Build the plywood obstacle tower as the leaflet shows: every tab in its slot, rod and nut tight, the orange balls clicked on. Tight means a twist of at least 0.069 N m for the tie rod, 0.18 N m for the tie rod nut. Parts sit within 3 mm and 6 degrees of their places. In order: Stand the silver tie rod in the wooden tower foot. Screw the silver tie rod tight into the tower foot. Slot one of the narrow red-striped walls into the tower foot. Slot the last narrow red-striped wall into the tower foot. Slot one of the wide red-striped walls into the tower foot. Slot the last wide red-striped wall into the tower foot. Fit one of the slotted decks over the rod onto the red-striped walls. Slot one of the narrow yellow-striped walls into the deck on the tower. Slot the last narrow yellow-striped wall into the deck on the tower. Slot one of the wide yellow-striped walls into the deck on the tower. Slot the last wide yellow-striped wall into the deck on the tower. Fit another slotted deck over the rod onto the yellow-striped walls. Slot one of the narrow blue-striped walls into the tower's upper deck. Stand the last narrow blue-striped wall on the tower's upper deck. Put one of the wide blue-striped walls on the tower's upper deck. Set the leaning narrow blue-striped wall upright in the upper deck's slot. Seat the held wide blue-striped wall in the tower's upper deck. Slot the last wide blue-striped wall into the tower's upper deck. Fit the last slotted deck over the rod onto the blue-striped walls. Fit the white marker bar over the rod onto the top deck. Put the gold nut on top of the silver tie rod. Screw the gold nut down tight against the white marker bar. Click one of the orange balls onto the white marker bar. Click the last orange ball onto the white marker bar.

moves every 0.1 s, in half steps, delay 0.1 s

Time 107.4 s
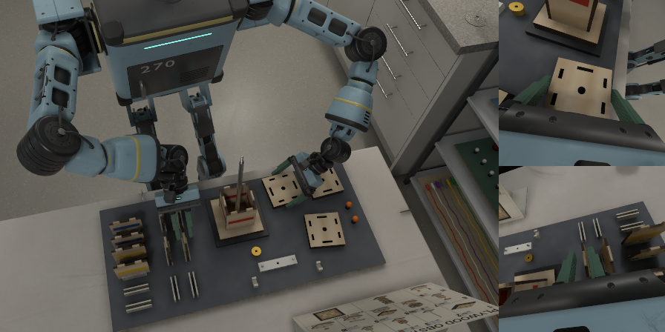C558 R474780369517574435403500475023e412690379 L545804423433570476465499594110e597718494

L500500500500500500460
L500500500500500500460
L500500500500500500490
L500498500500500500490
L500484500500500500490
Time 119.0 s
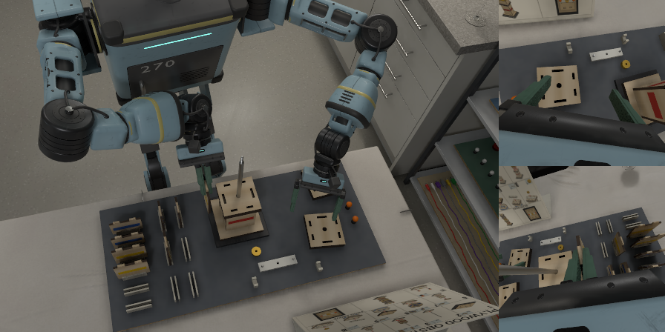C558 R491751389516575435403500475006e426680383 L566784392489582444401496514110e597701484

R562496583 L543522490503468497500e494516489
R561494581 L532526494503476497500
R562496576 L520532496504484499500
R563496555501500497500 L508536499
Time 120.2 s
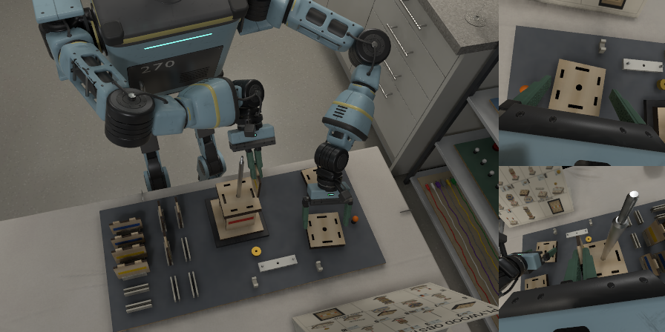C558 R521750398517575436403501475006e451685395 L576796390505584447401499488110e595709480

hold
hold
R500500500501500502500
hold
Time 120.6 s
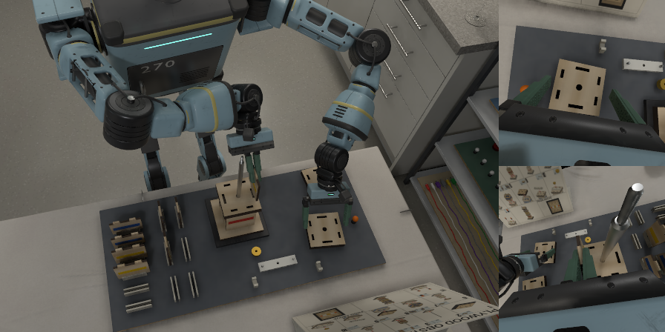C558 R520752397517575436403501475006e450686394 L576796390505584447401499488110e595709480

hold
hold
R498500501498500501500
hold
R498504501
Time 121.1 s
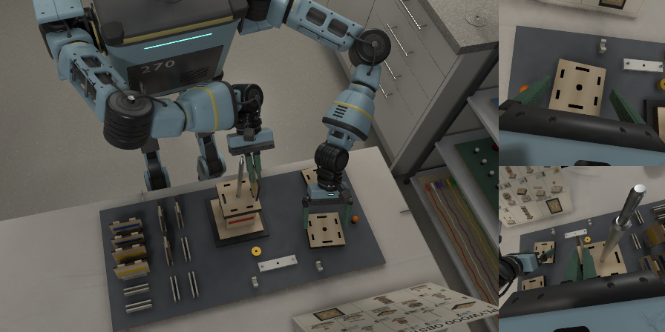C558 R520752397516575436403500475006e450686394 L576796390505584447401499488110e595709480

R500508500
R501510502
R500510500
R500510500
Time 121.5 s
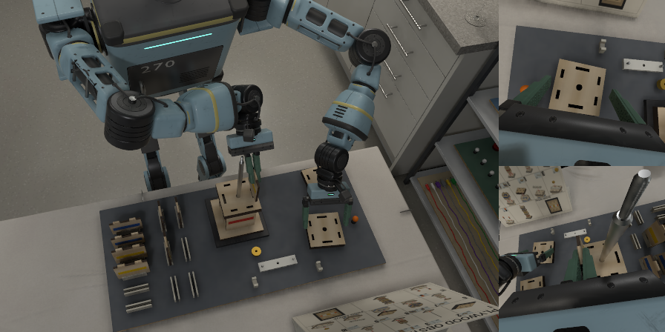C558 R520753397516575435403499475006e451686394 L576796390505584447401499488110e595709480

R500510500
R500510500
R500510500
R501510502
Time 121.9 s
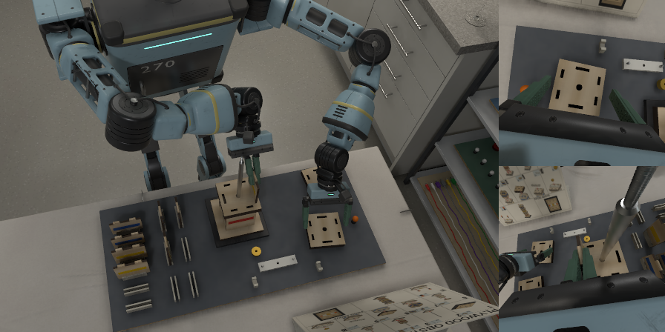C558 R520756397516574435403499475006e451688394 L576796390505584447401499488110e595709480

R501510502
hold
hold
R500500500
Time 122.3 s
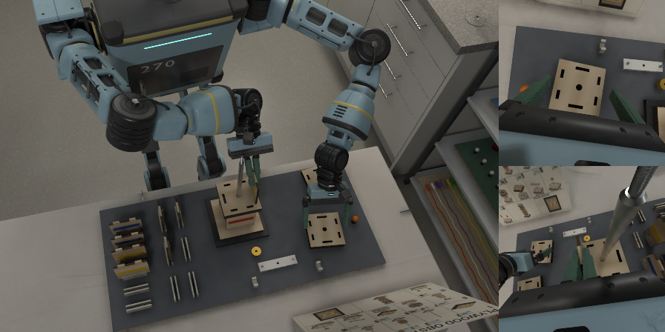C558 R520757397516574435403499475006e451688395 L576796390505584447401499488110e595708480

hold
hold
hold
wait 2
R500500500499500498510
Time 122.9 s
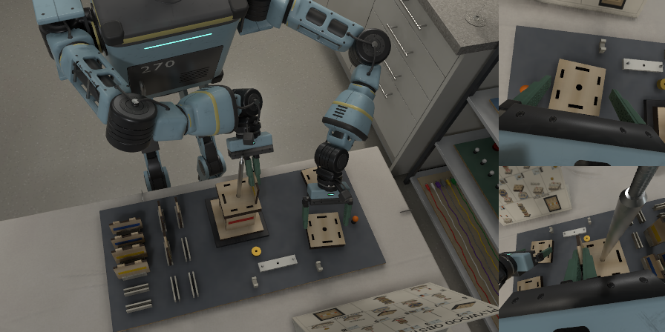C558 R520757397516574435403499475006e451688395 L576796390505584447401499488110e595709480

hold
hold
R500500500
R500492500
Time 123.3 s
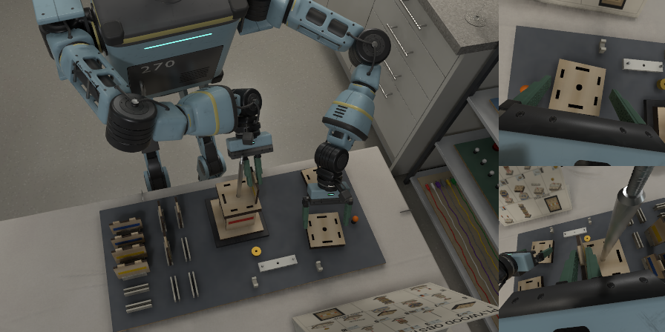C558 R520757397517574435403500475016e451688394 L576796390505584447401499488110e595709480

R500476500
R498462501
R499452503
R497450509
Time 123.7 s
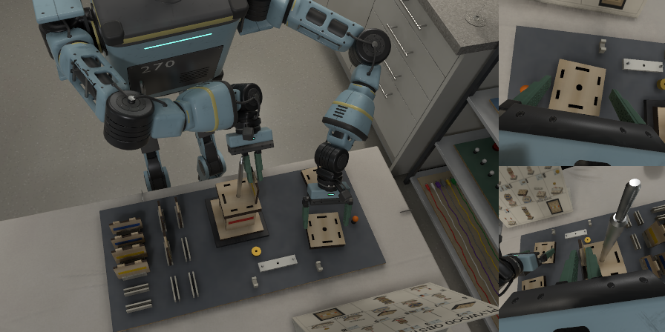C558 R520751397517574435403500475016e450686394 L576796390505584447401499488110e595709480

R493452523
R487452538
R484444554
R468452544
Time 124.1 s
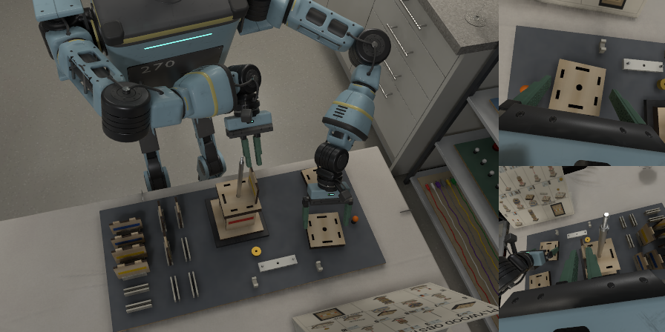C558 R518740404517574435403500475016e450680395 L576796390505584447401499488110e595709480

R445478518e476470491
R431514483501500502506e453480474
R430540456e444500466
R435554444
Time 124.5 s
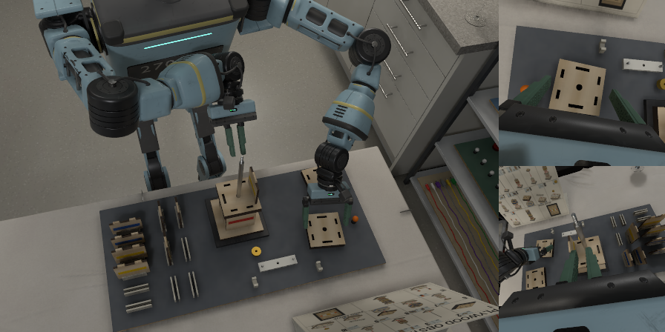C558 R506737406517574435403500474021e445674393 L576796390505584447401499488110e595708480

R438556441
R438556441
R437556443502500499500
R437558443
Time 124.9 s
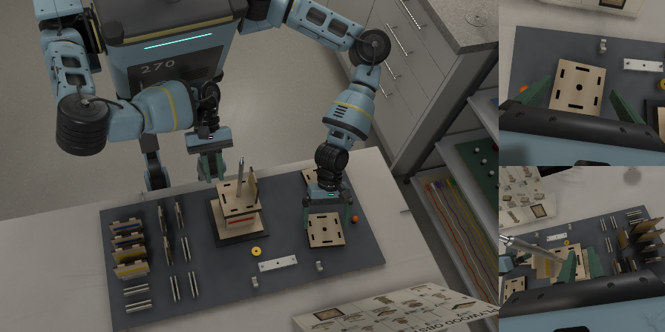C558 R492750393517574435403500475022e431679385 L576796390505584447401499488110e595708480

R436558441
R436558441
R438556441
R438556443
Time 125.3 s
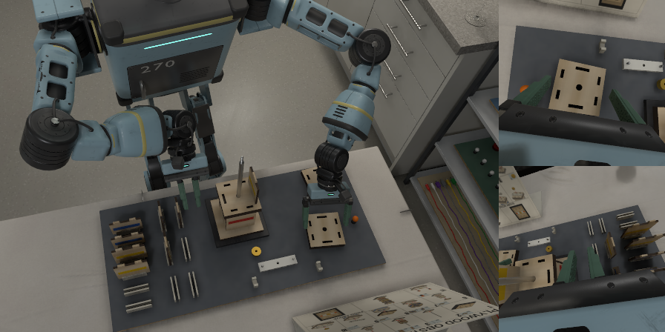C558 R478763380517575436403500475022e414685379 L576796390505584447401499488110e595708480

R438554443e433518495
R445550449e436526498
R456542458e435540501
R470538472e456538502
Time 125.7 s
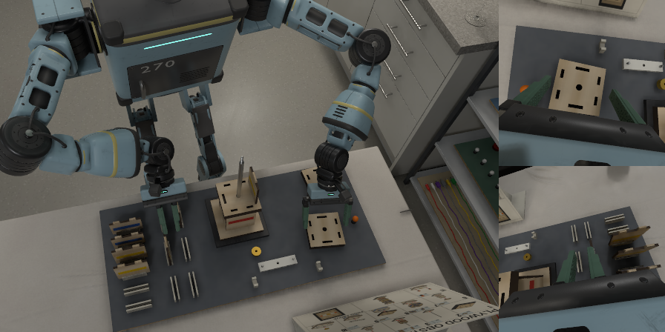C558 R465774369517575436403500475022e399690378 L576796390505584447401499488110e595708480

R485532488 L500500500
R497524497
R502510499
hold
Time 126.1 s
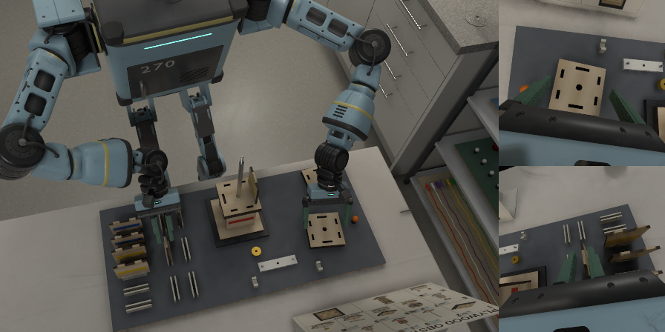C558 R462780366517575435403500475022e393696378 L576796390505584447401499488110e595708480

hold
R499510498
R501522496e494528502
R501534496e491544505
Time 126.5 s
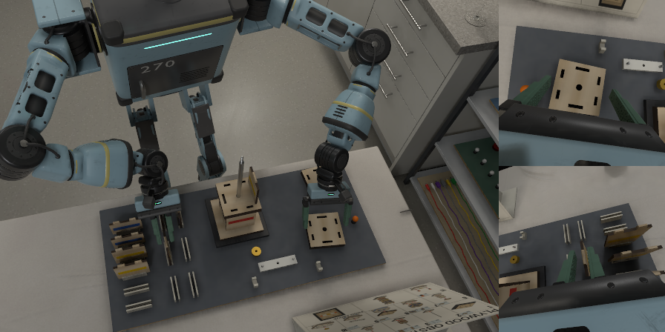C558 R462782366517574435403500475022e394697379 L576796390505584447401499488110e595708480

R501538496e497542505
R501534496e505526503
R502526499
hold
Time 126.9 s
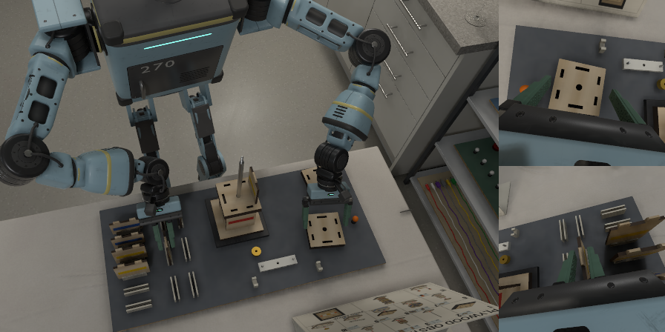C558 R462789365517574435403500475022e393705379 L576796390505585447401499488110e595709480

R501504502
hold
R498500501500500500478
hold
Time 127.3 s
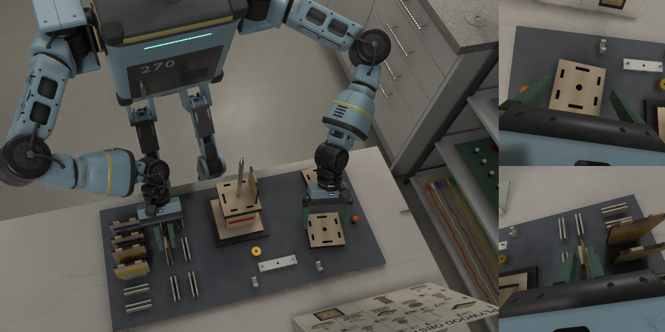C558 R462790365517574435403500475021e394706379 L576796390505584447401499488110e595708480

hold
hold
R502492499
R500476500
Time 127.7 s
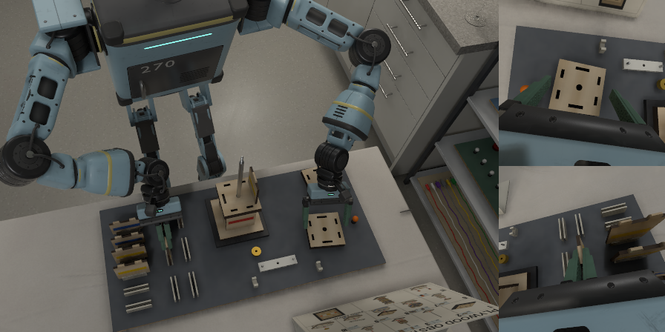C558 R462790365517574435403500475006e393706379 L576796390505584447401499488110e595708480

R500452500
R501432502
R511424509
R529428522
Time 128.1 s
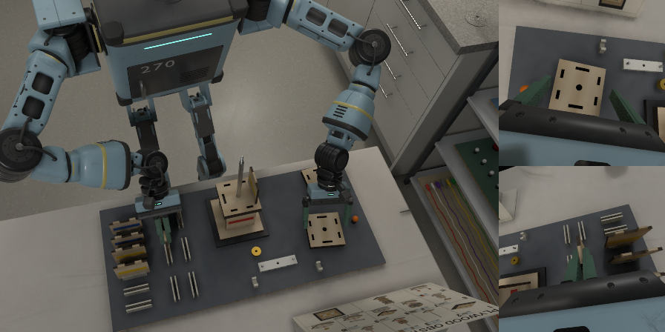C558 R462778365517574435403500475006e391700379 L576796390505584447401499488110e595708480

R548438535
R564446546e573476497
R573452554e591476501
R578452556
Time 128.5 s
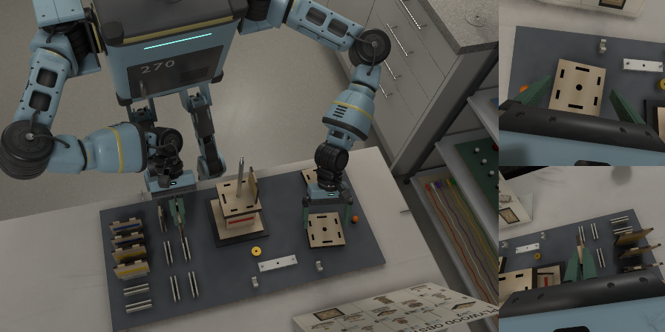C558 R474765374517575436403500475006e400693378 L576796390505584447401499488110e595708480

R576452557
R576452557
R570456552
R561462545
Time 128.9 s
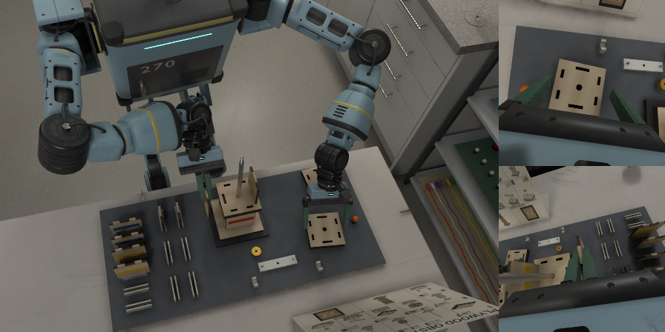C558 R491755386517575436403500475006e420690380 L576796390505584447401499488110e595708480

R545480533
R530500520
R518510509
hold
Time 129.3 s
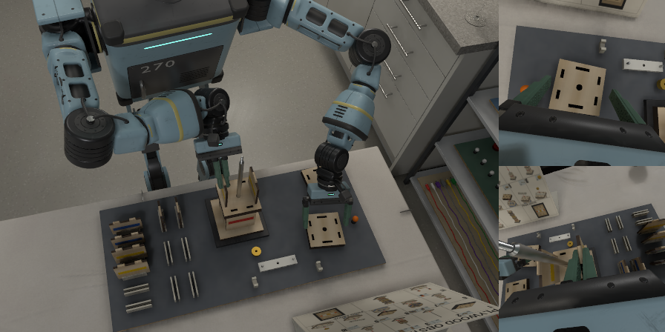C558 R500752392517575436403500475006e432689384 L576796390505584447401499488110e595708480

R500502500
hold
hold
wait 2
R500502500498500501500
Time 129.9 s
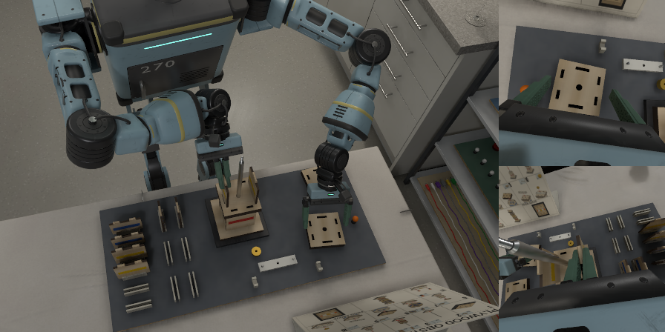C558 R500752392517575436403500475006e432689384 L576796390505584447401499488110e595708480

R500506500
R500510500
R500510500
R500510500
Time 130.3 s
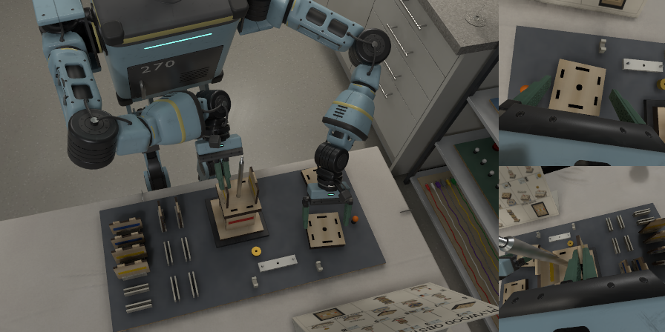C558 R500754392517574435403499475006e433690384 L576796390505584447401499488110e595708480

R500510500
R501510502
R501510502
R500510500
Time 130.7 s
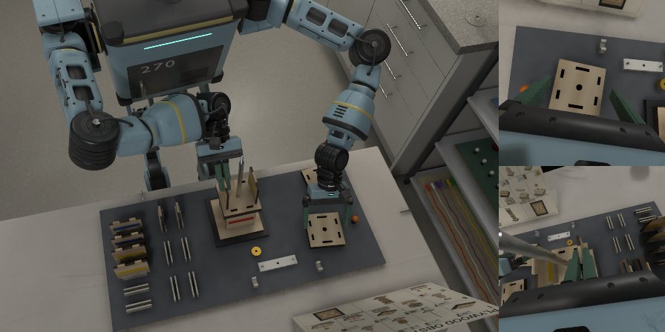C558 R500756392517574435403499475006e433691384 L576796390505584447401499488110e595708480

R499510498
hold
R500508500
R500500500
hold
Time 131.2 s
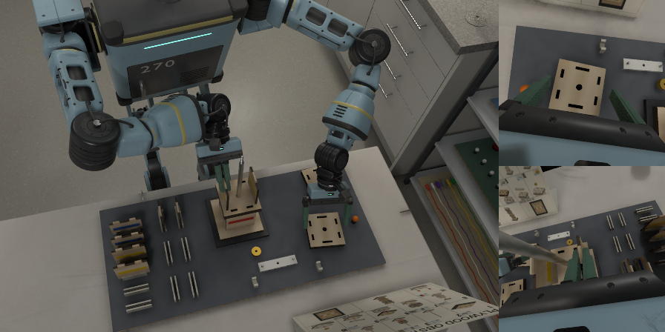C558 R500757392517574435403500475006e433692384 L576796390505584447401499488110e595708480

hold
hold
hold
hold
R499500498500500500510
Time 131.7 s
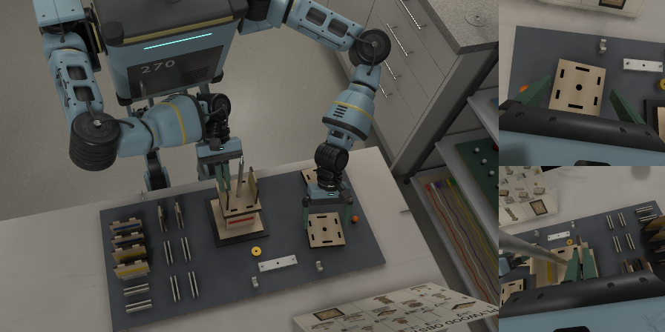C558 R500757392517574435403499475006e433692384 L576796390505584447401499488110e595708480

hold
R500500500
hold
R500492500
R500478500
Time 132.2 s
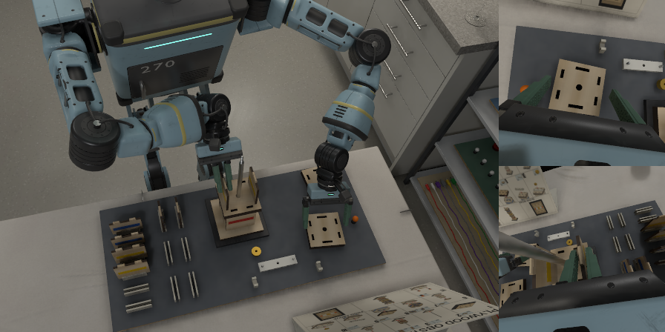C558 R500757392517574435403499475016e433692384 L576796390505584447401499488110e595708480

R500462500
R498454501
R491456497
R479462494
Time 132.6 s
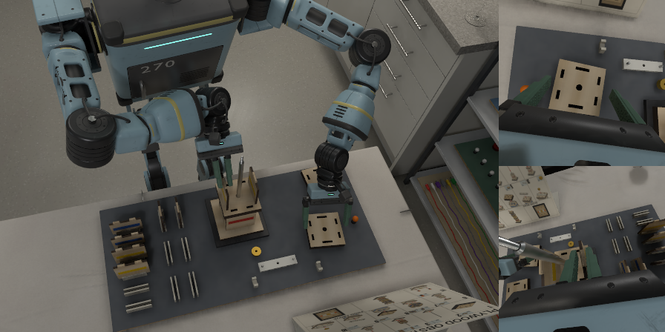C558 R500749392517574435403500475016e432688384 L576796390505584447401499488110e595708480

R463462489
R444456485
R431448477
R427442472499500498500
